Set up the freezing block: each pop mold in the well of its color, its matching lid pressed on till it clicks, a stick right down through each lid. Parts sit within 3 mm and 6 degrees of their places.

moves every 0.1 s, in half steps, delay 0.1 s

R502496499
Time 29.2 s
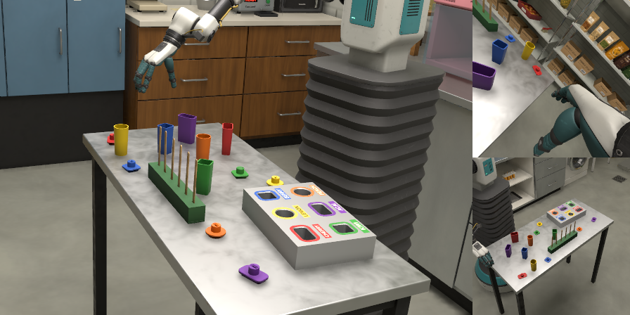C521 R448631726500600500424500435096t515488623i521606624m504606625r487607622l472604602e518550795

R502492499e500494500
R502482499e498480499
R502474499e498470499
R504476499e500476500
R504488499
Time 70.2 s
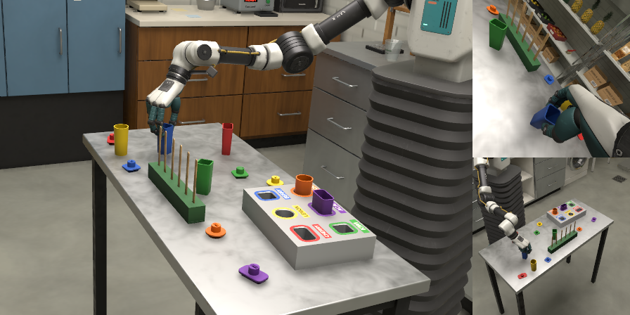C521 R461644662499600500442500418029t515525624i523569626m506569625r490540563l479539557e550592706

Rr500500497l500500498
Rr500500497l500500498
hold
Rt501517496r500501497l500501498
R505484497500498500500
R508466494500494500500
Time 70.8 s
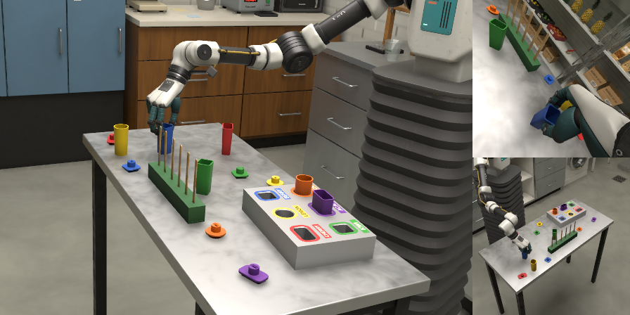C521 R461644662499600500442500418029t515524624i523568626m506569625r490540558l479540553e550592706

R518448480500488500500r499501499l500501499
R537436456500480500500
R556438433500476500500
R566452419500474500500r500502499l500500499
R570466413500474500500
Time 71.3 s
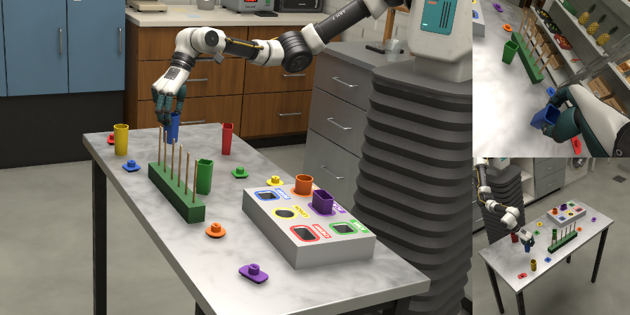C521 R467632653499600500453500412029t515524624i523568626m506569625r490542557l478542551e550592707

R571472410500474500500
R568474411500474500500
R570474412498474499500
R570474412498474499500
R572476412500474500500
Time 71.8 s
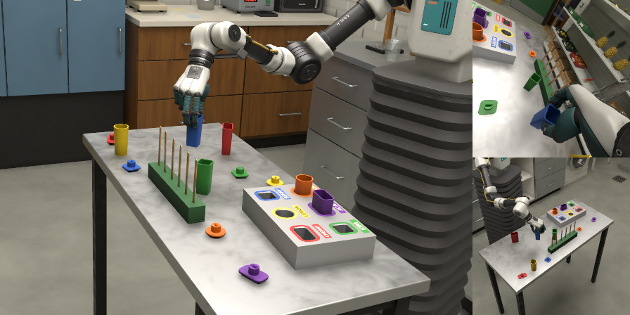C521 R486625629499600499477499403029t515524624i523568626m506569625r490543556l478542551e556598690

R571474410500474500500
R571476410500474500500
R571476410498474499500
R570476412499474498500
R570476412501474498500
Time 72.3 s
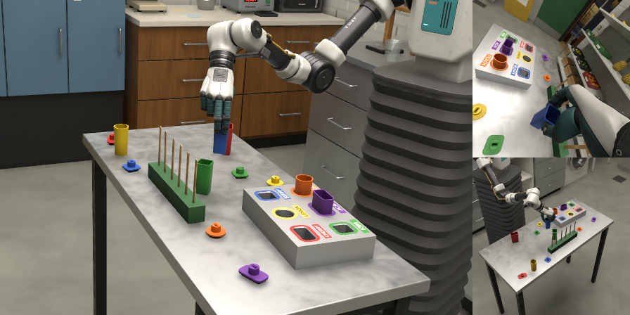C521 R503620605499600499500499400029t515524624i523568626m506569625r490543556l478542551e563598670

R571478410500474500500
R573484410500474500500
R572490412498474499500
R567508415498474499500
R561530422499474502500
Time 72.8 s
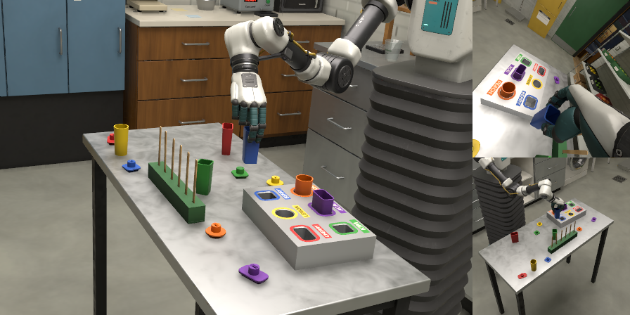C521 R521617582501600498523498403029t515524624i523568626m506569625r490543556l478542551e572591651

R548544441499478502500
R528546468500486500500
R511536491498492499500
R504518499
hold
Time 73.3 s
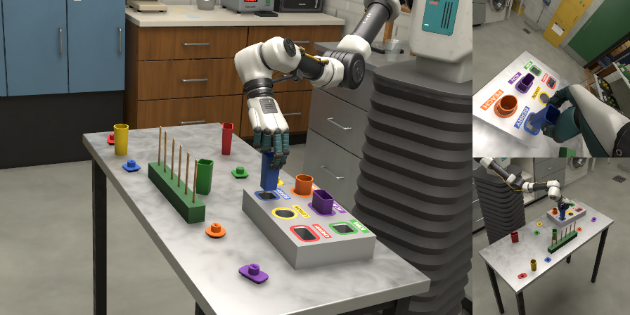C521 R529627571501600499537499407029t515524624i523568626m506569625r490543556l478542551e575589646

R504498501
hold
hold
hold
R502496501
hold
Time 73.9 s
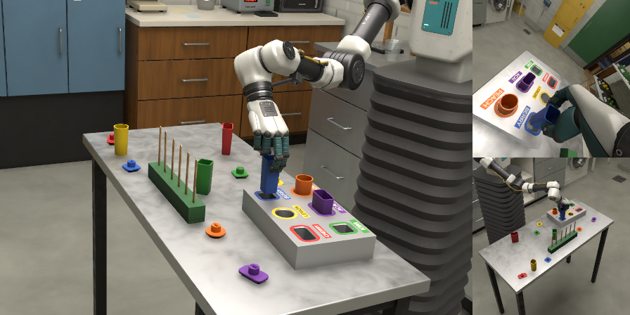C521 R529628572501600498537498407029t515524624i523568626m506569625r490543556l478542551e575589646

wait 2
R502510501502500501500
R499526502
R501538502
R501544502
R502544501
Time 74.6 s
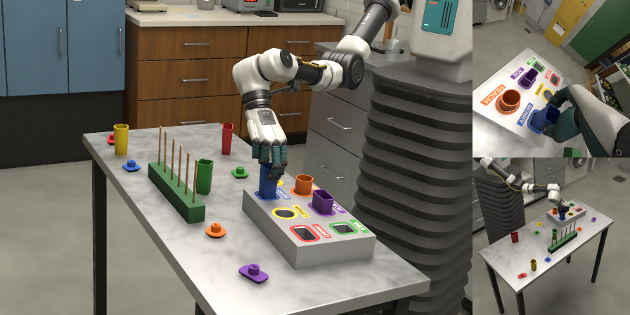C521 R528634572501600499537499407029t515524624i523568626m506569625r490543556l478542551e575589646

R502540501
R504528501
R504518501
R502506501
hold
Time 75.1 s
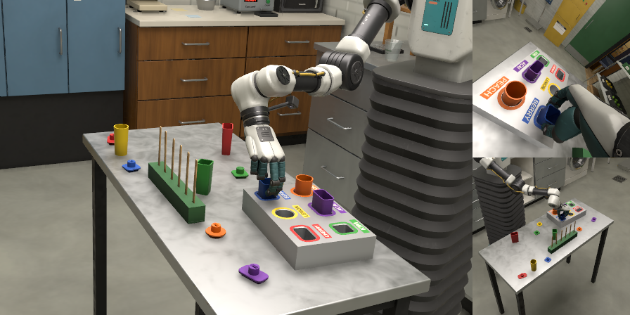C521 R528642572500600499537499407029t515524624i523568625m506568625r490543556l478542551e574589647

hold
Rt501509498i500495499m500496499
Rt499500500i500499500m500499500
Rt500498500i500502500m500502500
Rt500496500i500504500m500504500
Rt500495500i500507500m500506500r500499502l500499501
Rt500496500r500496504l501498505
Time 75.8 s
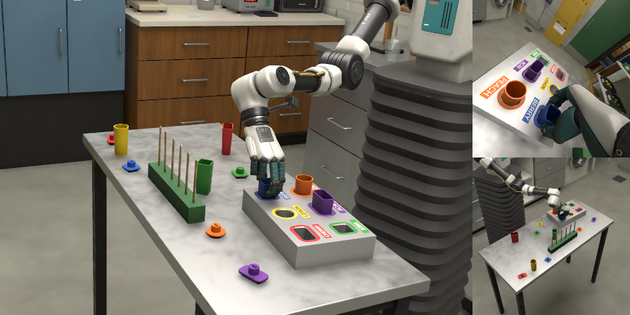C521 R528643572501600499537499407034t515521624i524571626m506571625r490543556l478542551e574589647

Rt500499500i500503500r500499505l501499504
Rr500499503l501498504
R504496499i500499500r500501504l500499504
Rl500500504
Rr500500503
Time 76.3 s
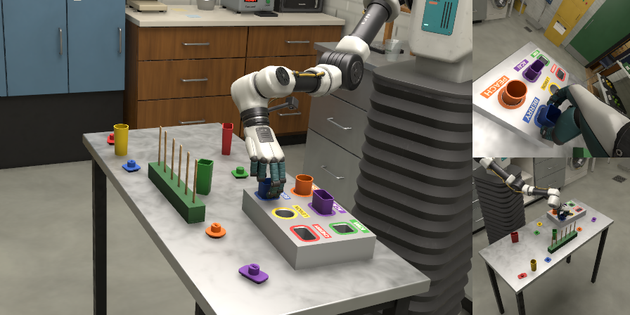C521 R528643572501600499537499407042t515518624i524575626m506575625r490541563l478539557e574589647

Rr500500502
Rl501500501
R502494501t500496500i500504500m500504500r500499501
R504478501r500499501
R504458501500502500500
R502442507500510500500
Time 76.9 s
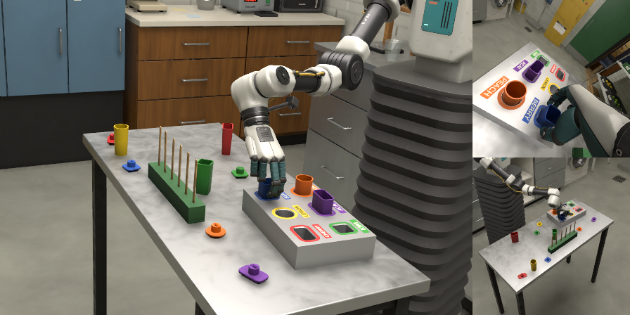C521 R528641572501600499537499407047t515516624i524578626m506578625r490540566l479539560e574589647

R499440518502518501500
R493450540502528501500
R490466557500536500500
R487482571500538500500
R484490572500538500500
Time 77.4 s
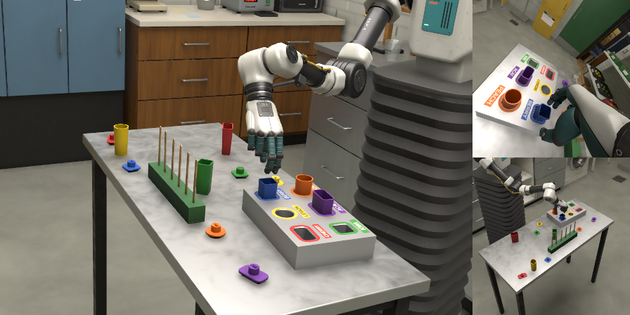C521 R526629581500600499516499401049t515515624i524579626m506579625r490540566l479539560e580600655

R484494572500540500500
R484494572502540501500
R486494573502538501500
R484494572502538501500
R484496572500538500500
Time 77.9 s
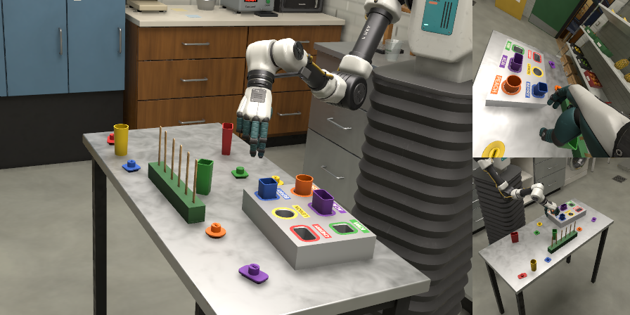C521 R522628600499600499481499402049t515515624i524579626m506579625r490540566l479539560e583610669

R484496572500538500500
R484496572502538501500
R486494573502538501500
R486494573500540500500
R484494572500540500500
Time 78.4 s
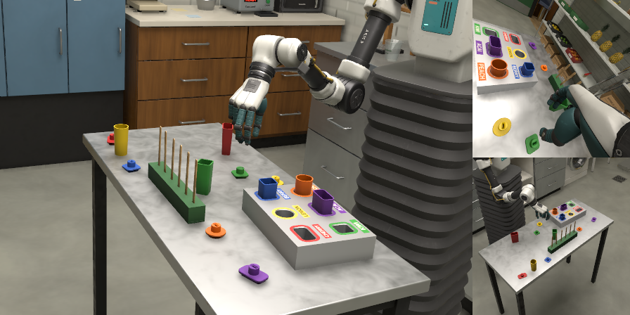C521 R517627619499600500449499414049t515515624i524579626m506579625r490540566l479539560e585615684

R484494572500538500500
R484494572502538501500
R484496572502538501500
R485496570502538501500
R485496570500538500500
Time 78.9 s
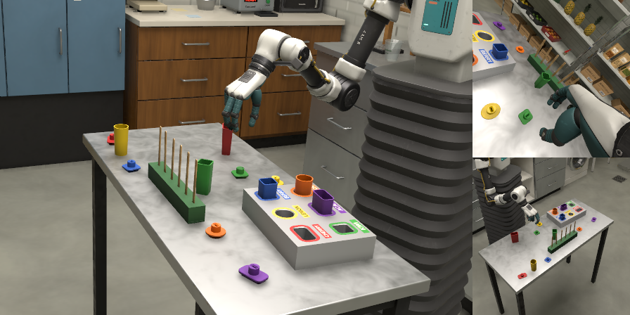C521 R512627638499600500423499437049t515515624i524579626m506579625r490540566l479539560e584616701

R484494572500540500500
R484494572500538500500
R484496572502538501500
R485498570502538501500
R485502570500540500500
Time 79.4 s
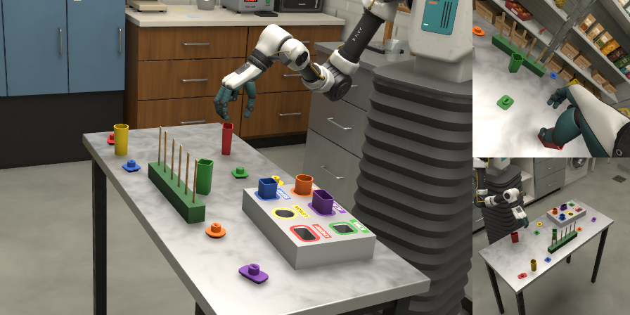C521 R508626655499600500407499464049t515515624i524579626m506579625r490540566l479539560e581613716

R484512564500538500500
R486524558500536500500
R492530537500530500500
R497530518502520501500
R501520502502510501500
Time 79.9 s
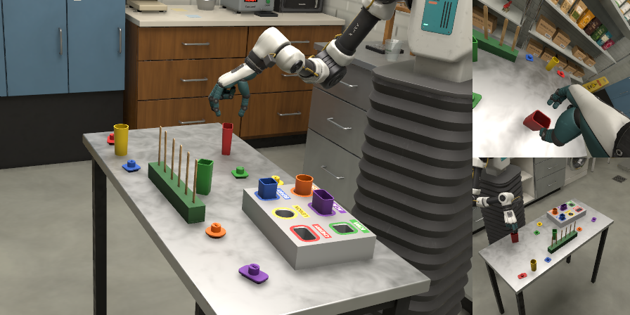C521 R504632671499600500400499497049t515515624i524579626m506579625r490540566l479539560e581609729

hold
hold
hold
hold
hold
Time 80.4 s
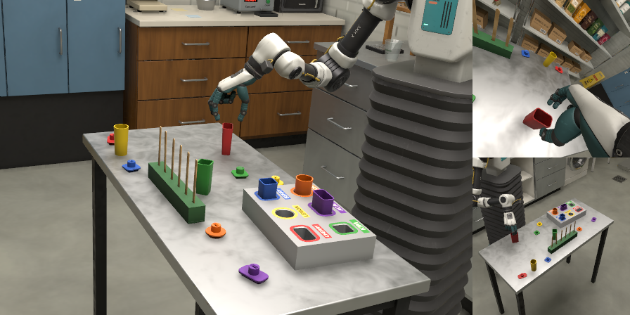C521 R504634671499600500400499499049t515515624i524579626m506579625r490540566l479539560e582610728

R501498498
R501500496
hold
hold
hold
R499508498
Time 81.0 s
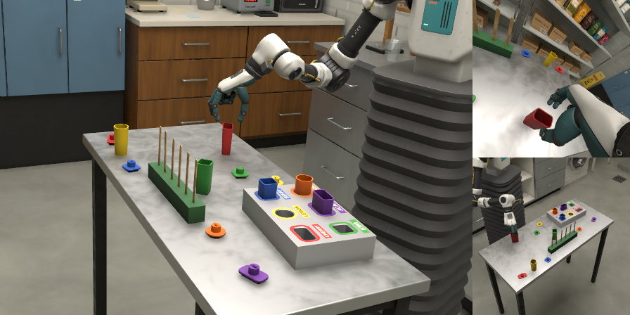C521 R504634671499600500400499499049t515515624i524579626m506579625r490540566l479539560e582610727

R499520498501498498500t500502500i500499500
R499532496t501507500i500497500m500497500r500500499l500500499
R499538496t500504500i500496500m500495500r500500501l500499500
R501534498498500499500t500505500m500497500r499500500l500500499
R502524499t499500500m500498500r500500501l500500501
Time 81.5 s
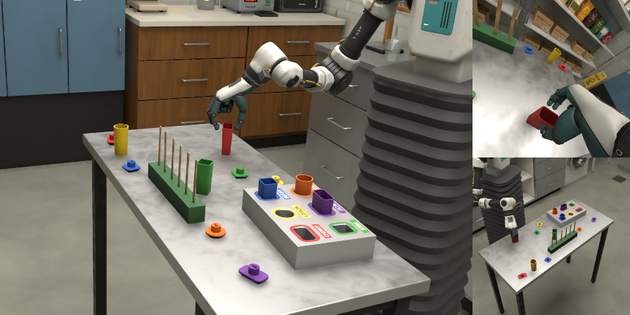C521 R504642671500600500400500498040t515520624i524575626m506575625r490540566l479539559e585612726

R502512499t500499500l501500500
hold
hold
Rt500505500i500494500m500495500
Rt500505500
Rt500505500i500494500m500495500
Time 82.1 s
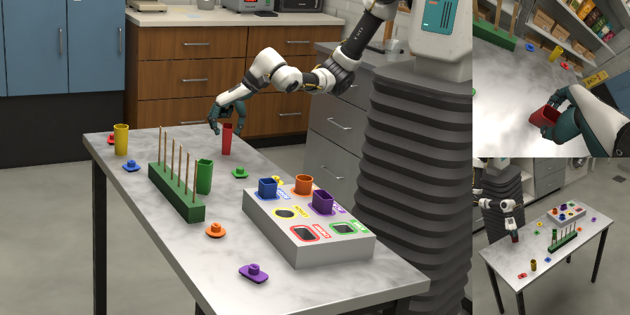C521 R504644671500600500400500499035t515522624i524571626m506572625r490540566l479539560e586612726

Rt500504500i500494500m500495500
Rt500504500i500494500m500495500
Rt500504500i500494500m500495500
Rt500501500i500498500m501500500
Rt501508498i499496498m500498499r500500499l500500499
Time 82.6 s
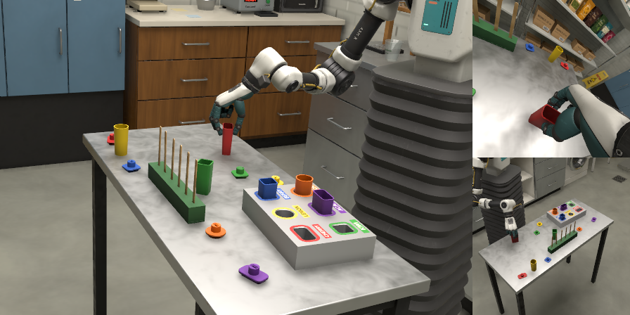C521 R504644671500600500400500499025t515525625i524565626m506565626r490540566l479539560e586612726

Rt501515496i499493497m500495497r500500497l500500498
Rt502519495i499490497m499492497l500500497
Rr500500497
Rr500500497l501501497
Ri498490497r500500497
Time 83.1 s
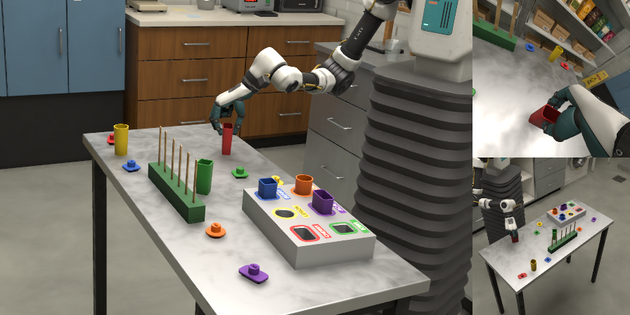C521 R504644671500600500400500499023t515527624i524564626m506565625r490540563l479539557e586612726

Rr500500497l501501498
Rr500500497l500500498
hold
R501488498r500501498l500500498
R501474498
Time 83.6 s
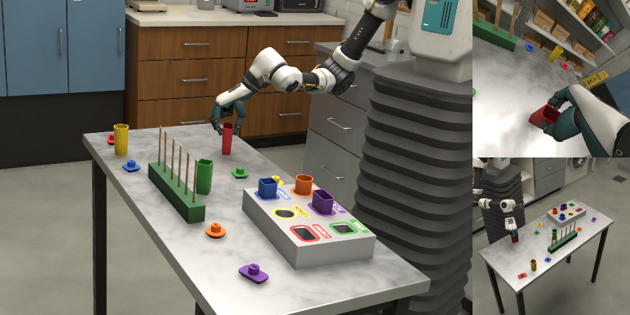C521 R504644671500600500400500499023t515527624i524564626m506565625r491540559l479540553e586612726

R501450498
R501424498r499501499l500501499
R501408498
R501404498
R501416498r500501499l500501499
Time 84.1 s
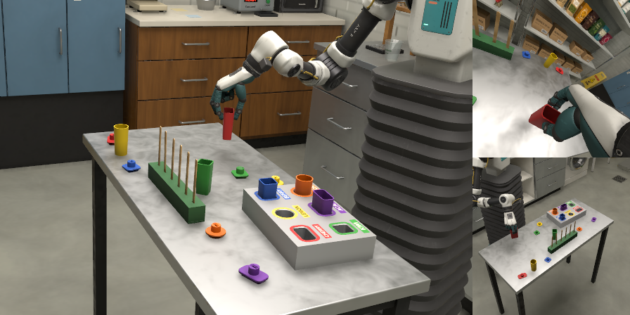C521 R504628671500600500400500499023t515527624i524564626m506565625r490541557l479541551e576607729

R502436499
R502460499
hold
hold
hold
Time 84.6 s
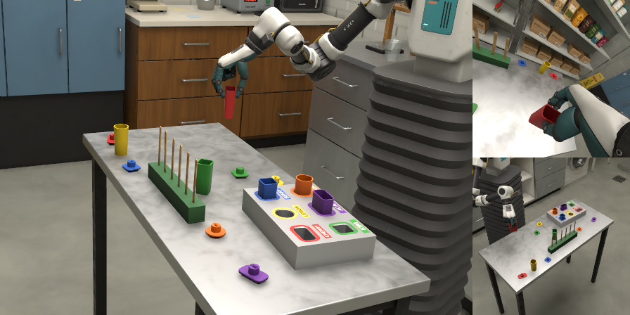C521 R504617671500600500400500499023t515527624i524564626m506565625r490542556l478542551e571603731

B500501503
B500503513
B499507528
B498511542
B498514554
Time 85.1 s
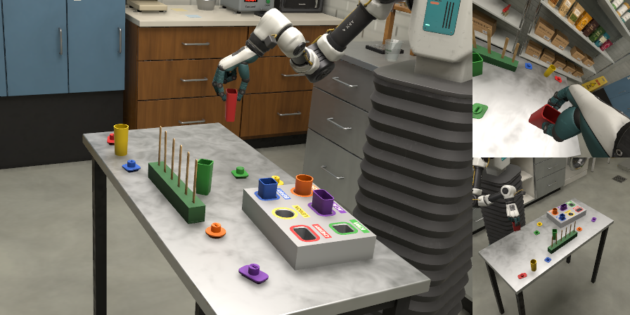C521 R506617659500600500400500491023t515527624i524564626m506565625r490542556l478542551e569603723

B498516563
B497517570
B497518573
B497518573
B497518569
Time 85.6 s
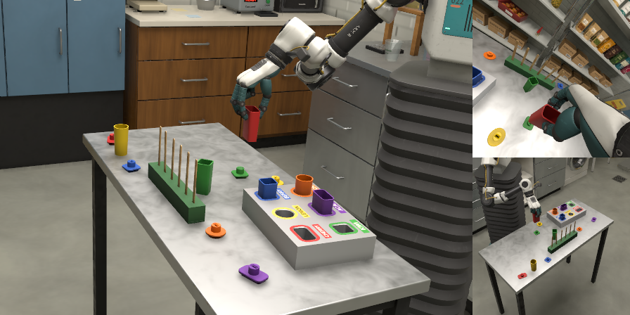C521 R520617622500600500405500468023t515527624i524564626m506565625r490542556l478542551e566603702

R502496499 B497516562
B498514555
B499510542
B499507528
B499504514
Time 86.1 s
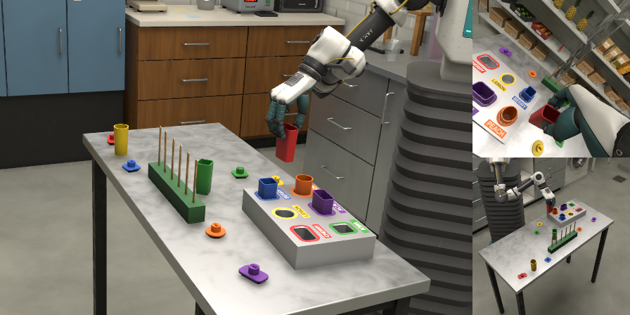C521 R539617593500600500414500450023t515527624i524564626m506565625r490542556l478542551e568603679

hold
hold
hold
hold
hold
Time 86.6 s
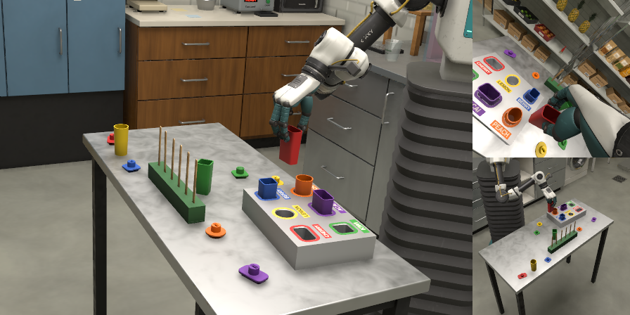C521 R540617591500600500414500449023t515527624i524564626m506565625r490542556l478542551e568603677

R504498478500502500500
R505500454500504500500
R509502424500506500500
R511502399500508500500
R513502385502510501500
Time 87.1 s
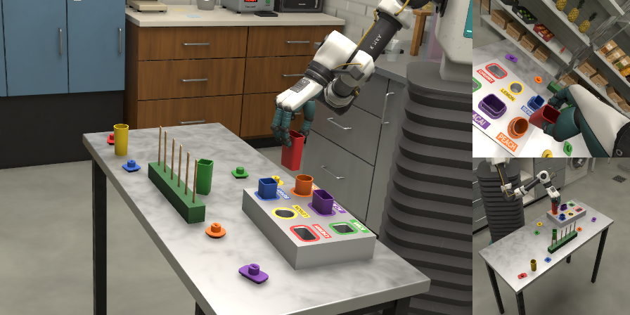C521 R541617581501600500413501451023t515527624i524564626m506565625r490542556l478542551e578609663

R513502385501510502500
R513500387499508502500
R510500389499508502500
R510500389499510502500
R512504389498510501500
